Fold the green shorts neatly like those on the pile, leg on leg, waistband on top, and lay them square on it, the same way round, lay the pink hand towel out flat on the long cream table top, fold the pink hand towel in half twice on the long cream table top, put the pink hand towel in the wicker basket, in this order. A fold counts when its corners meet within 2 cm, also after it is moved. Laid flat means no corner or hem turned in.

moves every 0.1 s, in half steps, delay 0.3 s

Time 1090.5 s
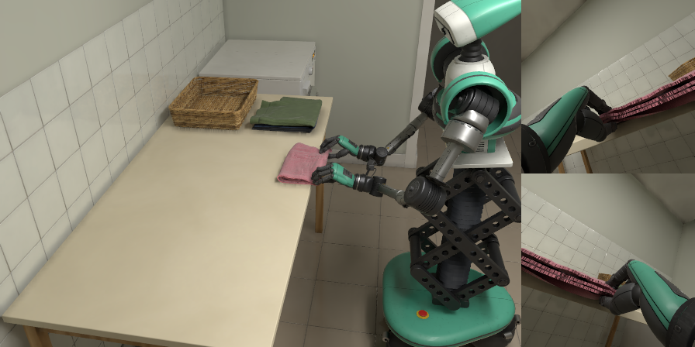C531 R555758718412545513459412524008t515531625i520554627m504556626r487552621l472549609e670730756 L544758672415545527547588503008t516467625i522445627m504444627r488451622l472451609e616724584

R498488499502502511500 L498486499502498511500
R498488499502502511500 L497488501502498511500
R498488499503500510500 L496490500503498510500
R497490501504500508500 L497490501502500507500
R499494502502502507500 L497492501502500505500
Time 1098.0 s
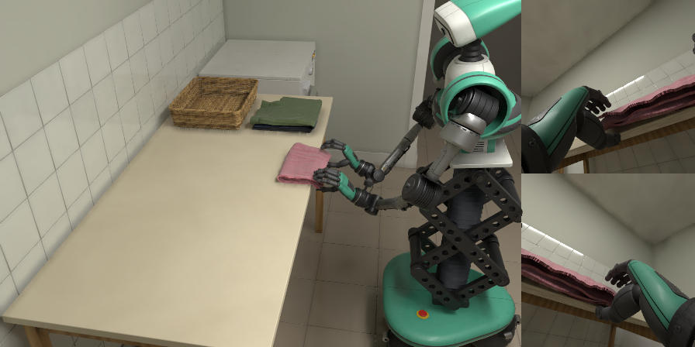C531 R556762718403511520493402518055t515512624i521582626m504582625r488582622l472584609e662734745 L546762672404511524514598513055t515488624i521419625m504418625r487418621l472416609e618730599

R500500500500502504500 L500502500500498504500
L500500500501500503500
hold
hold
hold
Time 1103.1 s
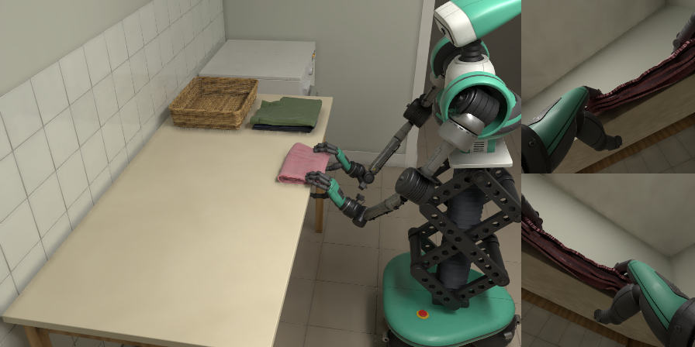C531 R549767720400506505494400501068t515506624i521588626m504588626r488588622l472590609e653732745 L539767674407507536507600499067t515494624i521412625m504412625r487412621l472410609e614729605

L499504502
Li500503500m500503500
Ri500497500m499497500
Rr500499499 L500502500i500504501
Ri500497501
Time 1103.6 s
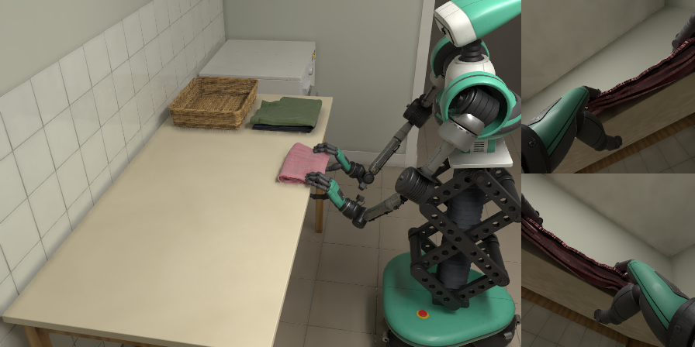C531 R549768720400507505493400501068t515506624i521588625m504589625r488588621l472590609e652732744 L539768674407507536507600499068t515494624i521411626m504411625r487412621l472410609e614729607

Rm500496500 Lm500504500
Li500504500
Ri500497500
Li500504499
Li500504500m500504499
R498504499i499497500r500500501 Li500505500
R497504501 L497502501m500504499
R496502500m500496500
R495502502i500497501r500499500 L496502500m500504500
R493504502 L493504502
R490504503 L490504503
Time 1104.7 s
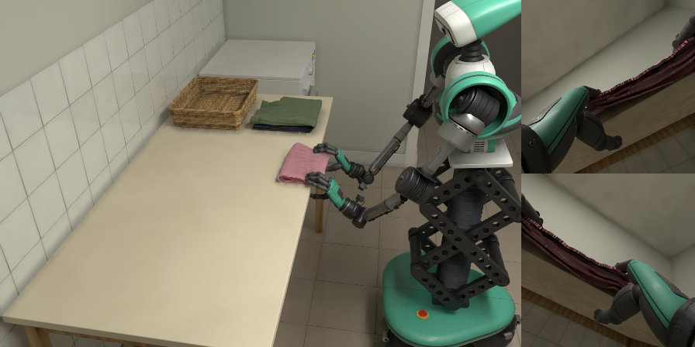C531 R549768720400507505493400501067t515506624i520588625m504588625r488589622l472590609e652732744 L539768674407507536506600499067t515494624i521412625m504412625r487412621l472410609e614729607

R490504503i500496500m501496500 L490504503
R490504503 L489504500
R490504503 L489502500
R490504503499502497500i501497500 L489502502m499504500
R489506502m500496500 L489504502
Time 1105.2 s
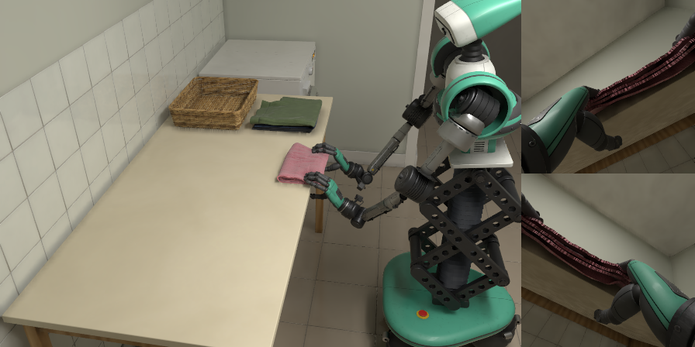C531 R547768720400506505494400501067t515506624i521588626m504588625r488588622l472590609e651732743 L537768674407506536506600499067t515494624i521412625m504412625r487412621l472410609e614729608

R490506503 L490504503
R491504501 L491504501
R493506502 L491504501m500504500
R493506502i499496500 L494504500499498497500
Rm499496500 L494504500m501504500
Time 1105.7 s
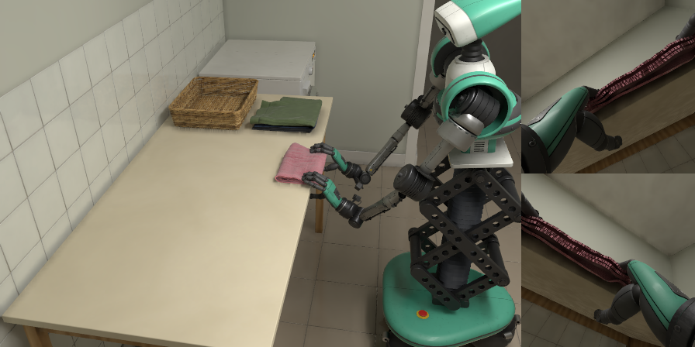C531 R545768721400507506493400502067t515506624i522588626m505588625r488588622l472590609e649732742 L535768675407506536506600499067t515494624i521412625m503412625r487412621l472410609e614728610

Li499504500
Li499504501
hold
Rr500499499 Lm500504501
Li500505500
hold
Lm500504500
hold
Rm500495500r500500501 Lm500504499
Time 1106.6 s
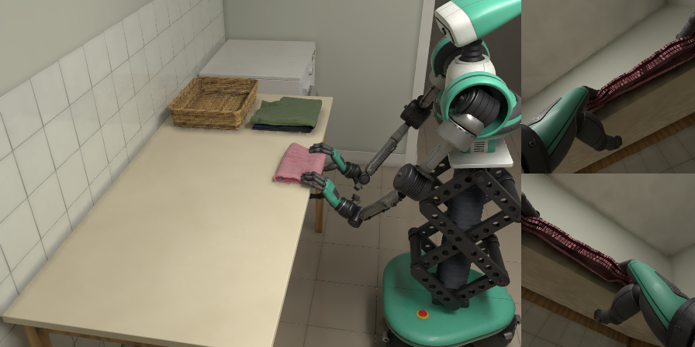C531 R545768721400507506493400501067t515506624i521588625m504588625r487589622l472590609e649732741 L535768675407507536507600499066t515494624i521413626m504413626r487412621l472410609e614728611

Ri500495500
L498504499
R499506502r500499500 L501504498
R501506503 L501506498
R503504503 L503506499
R504504501m501495499 L505504498
R506506502 L506504496i500504499
R506506500 L506506496
R506506500 L507506498
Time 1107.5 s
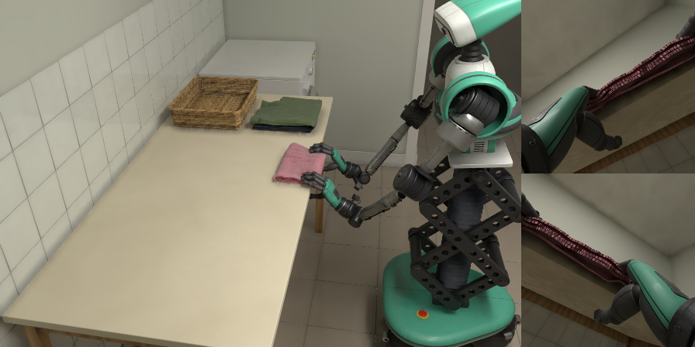C531 R545768721400507506493400502067t515506624i521588625m504588626r487588622l472590609e649732742 L535768675407507536507600499067t515494624i521412626m504412625r487412621l472410609e614728610

R506506500500498500500
Rm500495500r500499500 L504504500
R504506500 Li501505501
L503504499
Rm499494499 Li500506501m501505499
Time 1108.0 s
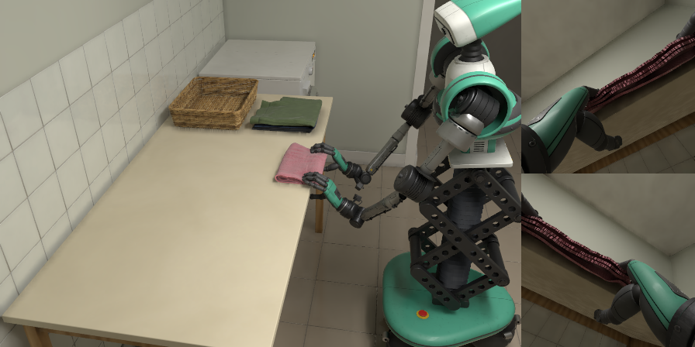C531 R546768721400507505493400501067t515506624i521588625m505588625r487588622l472590609e650732742 L536768674407507536507600499067t515494624i521412625m504412625r487412621l472410609e614729609

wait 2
R502504501 L500502500m500505499
R502502501 L500500500
R504498501 L500498500
R504496500 L503496499500502500500i500505500
R504492500 L503492499
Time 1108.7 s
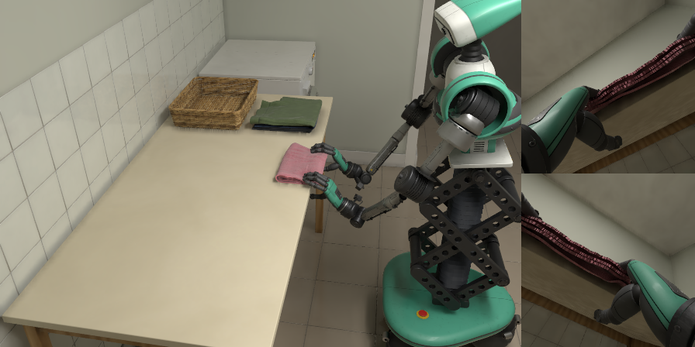C531 R546768721400507505493400501067t515506624i521588625m504588625r487588622l472590609e650732743 L536768674407507536507600499067t515494624i521413626m504412625r487412621l472410609e614729608

R504490500m501496500r500501500 L502488501
R504488500i500498500 L503486499
R507488498m501499500 L505488498i500501499m499501500
R509490499i500501500 L507490498i500499500m499500501e492494486
R510492497i500503500m500503500 L510492497i500496500m500497501e494494487
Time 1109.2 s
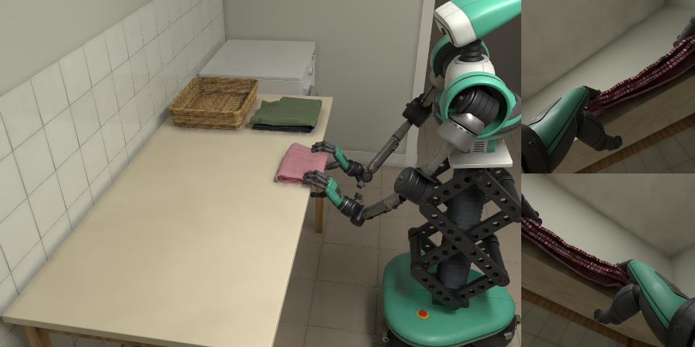C531 R547765721400507505493400502063t515506624i521584625m504584625r487588622l472590609e652731746 L537765674407507536507600498063t515494624i521417626m504416624r487412621l472410609e613728604

R510494497m499504500 L511494498
R510496495i500503500 L513498499i500497500m500497500
R511498493 L514498497
R512498492i500501500m500501500 L514498497m500499500
R511500493 L512500496
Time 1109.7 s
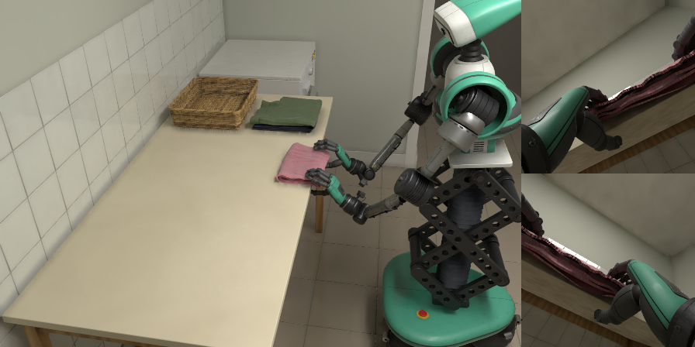C531 R549764720400507505493400501066t515506624i521586625m504586625r487588622l472590609e655731748 L539764674407507536507600498066t515494624i521414625m504414625r487412621l472410609e612727601

R511500493 L511500498
R511498493 L513498499
R509496493 L513496499
R507492494 L510492497
R504490495 L507490498
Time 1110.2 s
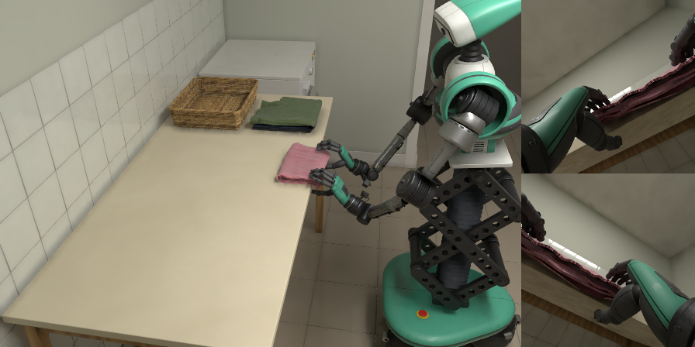C531 R552763718400507505493400502067t515506624i521588625m504588625r487588622l472590609e657731749 L543763673407507536507600498067t515494624i521412625m504412625r487412621l472410609e613727599

R503490499 L503490499
R500490500 L500490500
R500494500 L500492500
R500496500 L500494500
hold
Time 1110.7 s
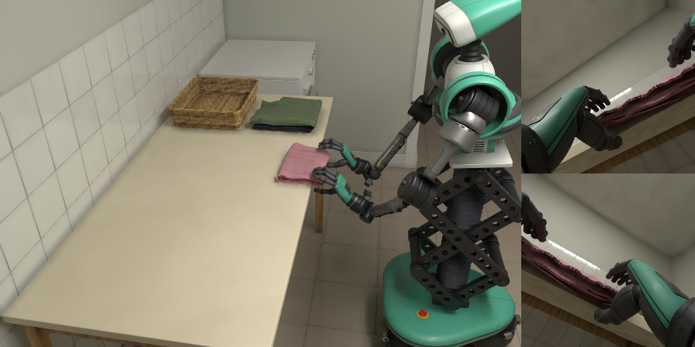C531 R554761717400507505493400501067t515506624i521588625m504588625r487588622l472590609e658731750 L545761672407507536507600498067t515494624i521412625m504412625r487412621l472410609e614727596

hold
hold
hold
R500498500
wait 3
R501500503
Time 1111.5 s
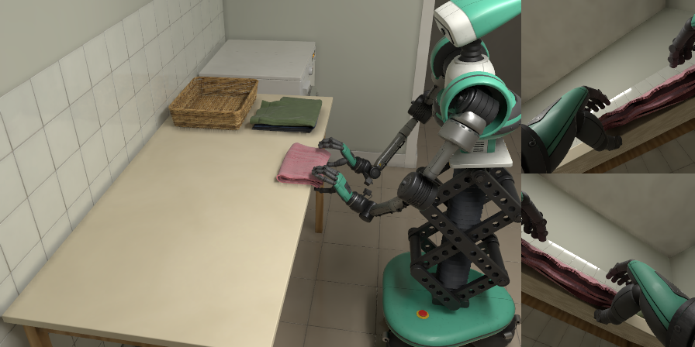C531 R553760717400507505493400502067t515506624i521588625m504588625r487588622l472590609e659731751 L545760672407507537507600498067t515494624i521412625m504412625r487412621l472410609e614726595

hold
R500500504
R502500507500502500500 L499500502
R503500510
R503500510 L500500500499498502500
R501500509 L500498500
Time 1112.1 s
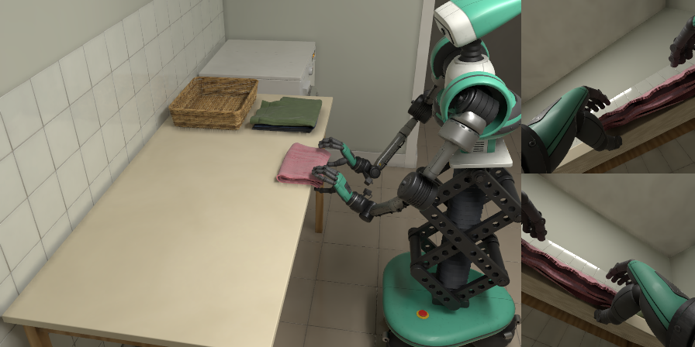C531 R554760718400507505493400501067t515506624i521588625m504588625r487588622l472590609e659731751 L545760673407507537507600498067t515494624i521412625m504412625r487412621l472410609e614726595

R502498507 L500498500500500500500
R500496504
R501498503 L500498500
hold
L500498500
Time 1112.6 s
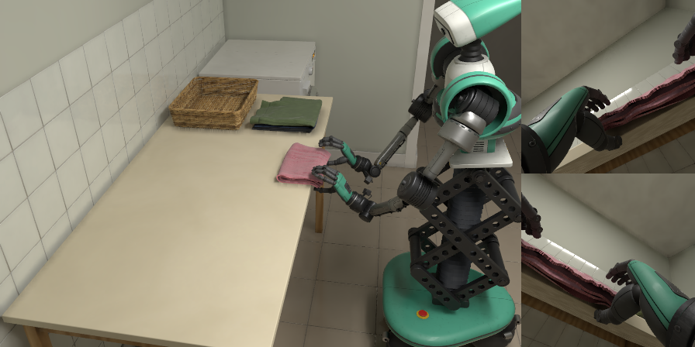C531 R554760720400507506493400502067t515506624i521588625m504588625r487588622l472590609e659730752 L544760673407507536507600498067t515494624i521412625m504412625r487412621l472410609e614727595

R500498500
hold
Rt500503500i500497500m500497500r500497500l501498500 Lt500497500i500503500m500503500r500503500l500502500
Rt500509500i500492500m500492500r500492500l501492500 Lt500491500i500508500m500508500r500509500l500507500
Rt500513500i500488500m500488500r500488500l500489500 Lt500488500i500512500m500512500r500512500l500511500
Rt500512500i500488500m500488500r500488500l500489500 Lt500488500i500512500m500512500r500512500l500511500
Rt500510500i500490500m500490500r500490500l500491500 Lt500490500i500510500m500510500r500505500l500509500
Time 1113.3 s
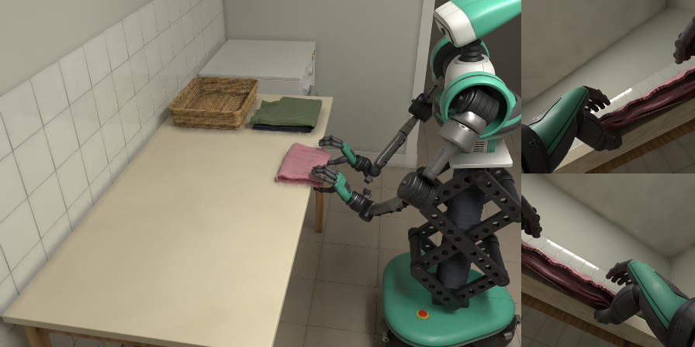C531 R554760720400507506493400502066t515506624i521587625m504587625r487588622l472589609e660730753 L544760673407507536507600498066t515493624i521413625m504413625r487413621l473411609e613726595

Rt500503500i500498500m500499500l500495500 Lt500496500i500503500m500501500r500505500
Rt500499500i500498500m500499500r500498500l500499500 L500498500t500501500i500502500m500502500r500502500l500501500
Rt500502500i500498500m500498500r500499500l500499500 Lt500498500i500502500m500502500r500503500l500501500
Rt500507499i500495499r500495500l500495500 Lt501493499i500505499m500504499r500506500l500505500
Rt500502500i500499500m500499500r500499500l500499500 Lt500498500i500501500m500502500r500502500l500501500
